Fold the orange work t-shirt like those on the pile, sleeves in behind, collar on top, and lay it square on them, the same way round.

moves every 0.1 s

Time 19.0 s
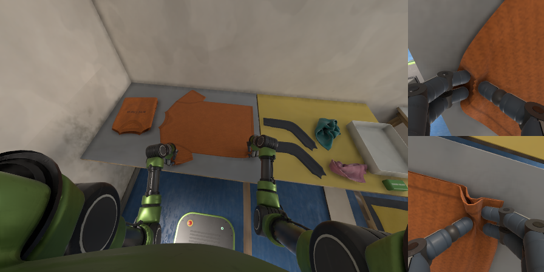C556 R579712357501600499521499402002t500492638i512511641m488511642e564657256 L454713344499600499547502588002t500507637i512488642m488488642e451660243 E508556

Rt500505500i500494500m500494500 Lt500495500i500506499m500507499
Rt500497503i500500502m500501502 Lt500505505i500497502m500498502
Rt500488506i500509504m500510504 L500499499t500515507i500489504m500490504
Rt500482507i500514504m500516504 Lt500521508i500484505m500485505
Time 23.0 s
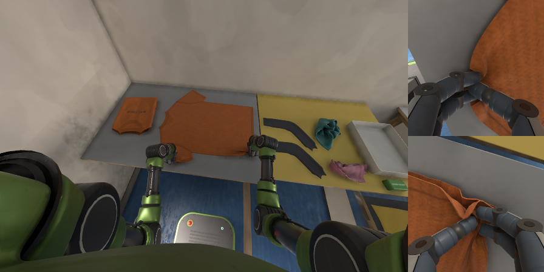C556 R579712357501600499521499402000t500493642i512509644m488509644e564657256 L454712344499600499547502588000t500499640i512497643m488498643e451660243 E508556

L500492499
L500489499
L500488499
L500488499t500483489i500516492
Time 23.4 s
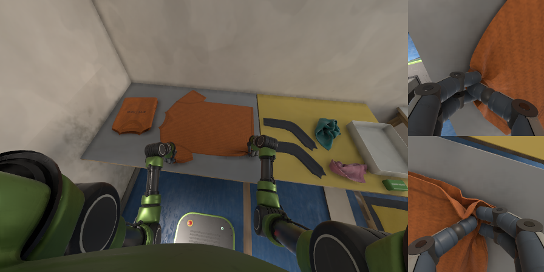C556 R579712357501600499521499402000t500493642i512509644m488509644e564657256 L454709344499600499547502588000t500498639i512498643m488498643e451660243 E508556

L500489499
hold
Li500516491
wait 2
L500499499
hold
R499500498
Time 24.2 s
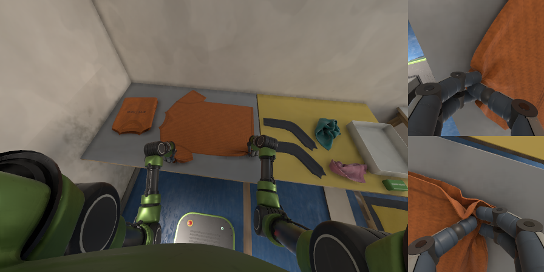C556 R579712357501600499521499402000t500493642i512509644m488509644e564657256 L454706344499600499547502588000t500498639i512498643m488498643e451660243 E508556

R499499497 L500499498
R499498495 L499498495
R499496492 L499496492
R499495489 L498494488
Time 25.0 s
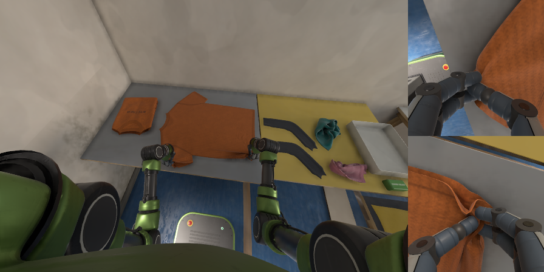C556 R578710351501600499521499402000t500494641i512507644m488507644e563659249 L453704338499600499547502588000t500498639i512498643m488498643e451659237 E508556

R497494480 L497494480
R497494479 L497494479
R497494478 L497494478
R498494477 L497494478
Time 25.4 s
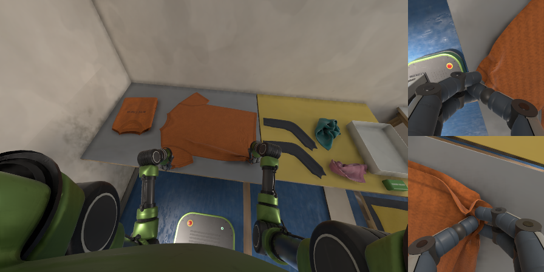C556 R577708343501600499521499402000t500494641i512507644m488507644e561660242 L452701330499600499547501588000t500498639i512498643m488498643e452658230 E508556

R498495477 L497495478
R497496475 L496495477
R497496475 L497496479
R497497479 L498497484t500488492i500512494m500512494
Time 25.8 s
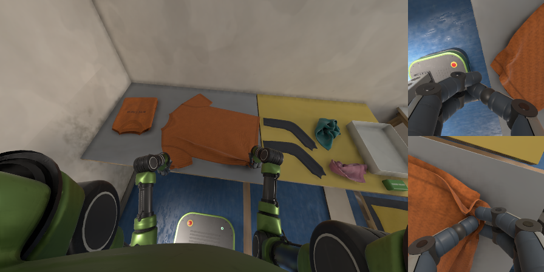C556 R576706335501600499521499402000t500494641i512507644m488507644e559660234 L451700322499600499547501588000t500498639i512498643m488498643e454655222 E508556

Lt500493496i500507497m500507497
R500499495 Lt500499499i500502499m500502499
Lt500504502i500497501m500498501
Lt500508504i500494503m500494503
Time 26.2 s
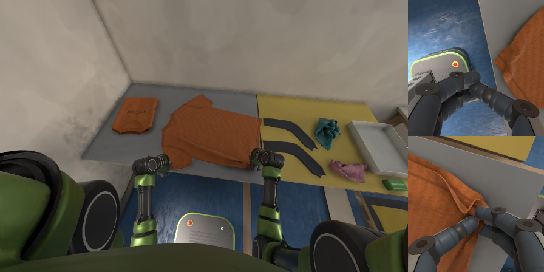C556 R575706332501600499521499402000t500494641i512507644m488507644e559660232 L451699320499600499547501588000t500500640i512497644m488497644e454655221 E508556

Lt500508503i500495502m500495502
hold
Lt500503502i500501501m500501501
Lt500507502i500495501m500495501
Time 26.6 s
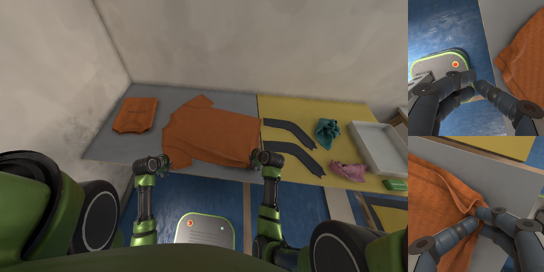C556 R575706332501600499521499402000t500494641i512507644m488507644e559660232 L451699320499600499547502588000t500508644i512492646m488492646e454655221 E508556

L500499500
L500499502500499500500i500495500m500495500
L501498506t500504501i500496500m500495500
L501498509500499500500t500503500i500496500m500496500
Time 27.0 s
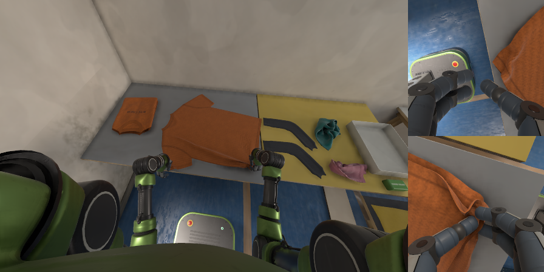C556 R575706332501600499521499402000t500494641i512507644m488507644e559660232 L451699321499600498546502589011t500515645i512487647m488487647e454655222 E508556

L502498513500499500500t500504501i500496500m500496500
L503498515t500503500
L504499517500498500500t500505500i500495500m500495500
L503499517500498500500t500502500i500497500m500497500
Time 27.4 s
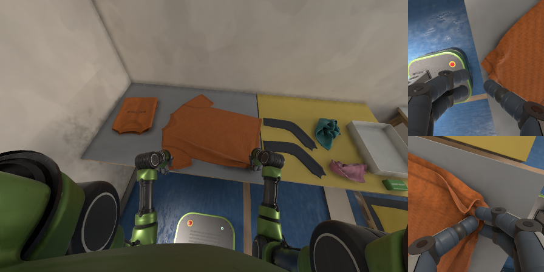C556 R575706332501600499521499402000t500494641i512507644m488507644e559660232 L452699326499600498545502589020t500519646i512483647m488483647e452657227 E508556

L503500517500498500500t500505500i500495500m500494500
L503501516500498500500t500502500i500497500m500497500
L503502515500498500500t500506500i500494500m500494500
L502502514500498500500t500502500i500497500m500498500
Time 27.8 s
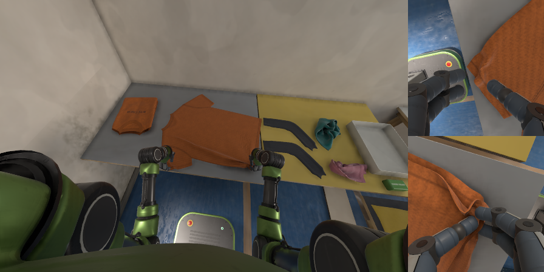C556 R575706332501600499521499402000t500494641i512507644m488507644e559660232 L453699332499600498543502590027t500523646i512478647m488478647e451658233 E508556

L503503514500498500500t500506500i500494500m500494500
L503504513500498500500t500502500i500498500m500498500
L502505512500498500500t500507500i500494500m500493500
L501506510500498500500t500502500i500498500m500498500
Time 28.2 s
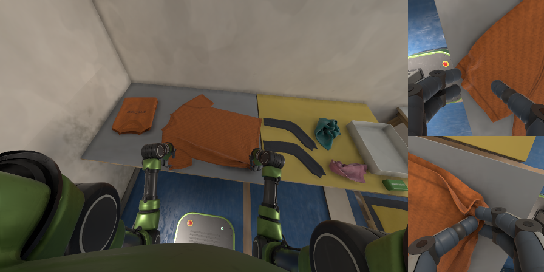C556 R575706332501600499521499402000t500494641i512507644m488507644e559660232 L454701338499600497540503591039t500528646i512473647m488473647e451659238 E508556

L501507509500498500500t500507500i500493500m500493500
L502508508500498500500t500502500i500497500m500498500
L502509508500498500500t500507500i500493500m500493500
L502509507500498500500t500502500i500498500m500498500
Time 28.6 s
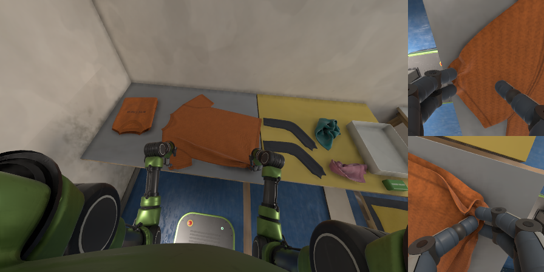C556 R575706332501600499521499402000t500494641i512507644m488507644e559660232 L454704341499600497538503592049t500534646i512467647m488467647e450660241 E508556

L501510506500498500500t500506500i500494500m500493500
L501511505500498500500
L500512503500498500500
L500512502500498500500
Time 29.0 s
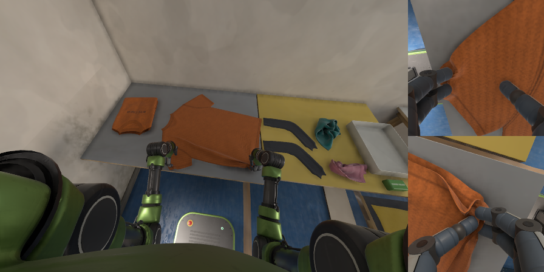C556 R575706332501600499521499402000t500494641i512507644m488507644e559660232 L455708343499600497536504593060t500539646i512462647m488462647e450660243 E508556

L500511502
L501509501500499500500
L500506500501499500500
L500504500
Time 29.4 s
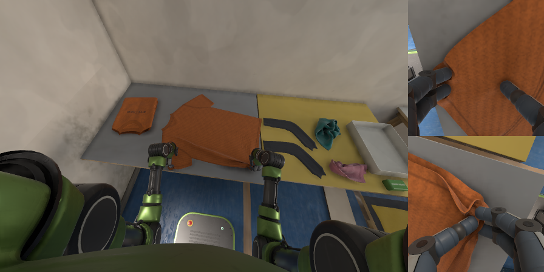C556 R575706332501600499521499402000t500494641i512507644m488507644e559660232 L455712345499600497534503594061t500539646i512462647m488461647e450660244 E508556

Lt500501500
hold
Lt500502500
Lm500500499
Lt500503500i500500499
Lm500501499
Lt500501500i500501499m500502500
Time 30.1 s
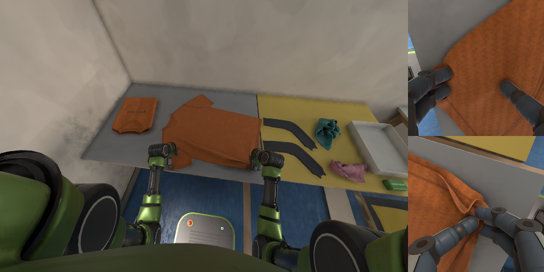C556 R575706332501600499521499402000t500494641i512507644m488507644e559660232 L455712345499600498534502594061t500539645i512461646m488461646e450660244 E508556

Lt500495500i500504500m500503500
Lt500490499i500507500m500507500
Lt500486498i500510499m500509499
Lm500508499
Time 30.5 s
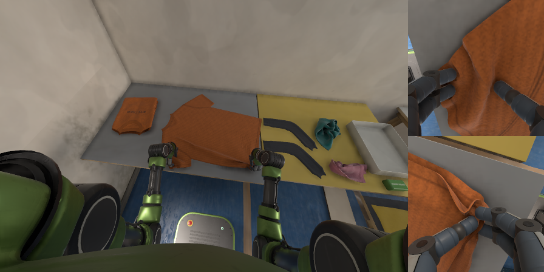C556 R575706332501600499521499402000t500494641i512507644m488507644e559660232 L455712345499600498534502594043t500529644i512469646m488468646e450660243 E508556

Lt500494500
Li500503500m500504500
Lt500501501i500501501m500501501
Lt500505501i500497501m500497501
Lt500508502i500494501m500495501
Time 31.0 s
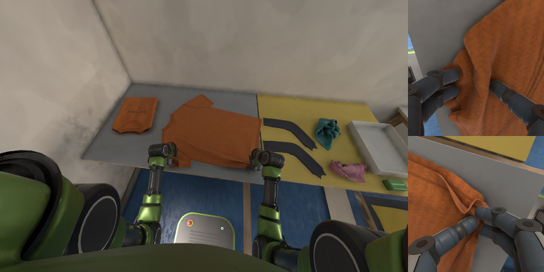C556 R575706332501600499521499402000t500494641i512507644m488507644e559660232 L455712345499600497534503594039t500527644i512471646m488471646e450660243 E508556

Lt500509502m500495501
Lt500509501i500495500m500495500
Lt500508501i500498500
Lt500507501m500499500
